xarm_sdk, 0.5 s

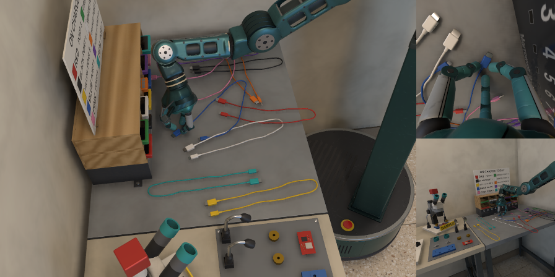R 448 421 22, 9 8 -99, 93 -37 6, 20, tips 0 -20 153, 14 8 153, -17 10 153. Base. Camera -121 1105 1058, 35 -51 -78, -86 -50 -6
arm.set_servo_cartesian([448.3, 421.0, 21.5, 176.8, -6.0, 68.8])
arm.set_gripper_position(116)
arm.move_thumb(0.0, -19.8, 153.1)
arm.move_index(13.6, 7.8, 152.7)
arm.move_middle(-17.0, 9.8, 153.0)
base.move(0.0, 0.0, 0.0)

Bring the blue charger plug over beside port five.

arm.set_servo_cartesian([448.5, 421.2, 36.2, 174.4, -10.7, 69.1])
arm.set_gripper_position(53)
arm.move_thumb(0.0, -13.7, 150.6)
arm.move_index(7.9, 4.2, 149.7)
arm.move_middle(-10.2, 6.2, 150.0)
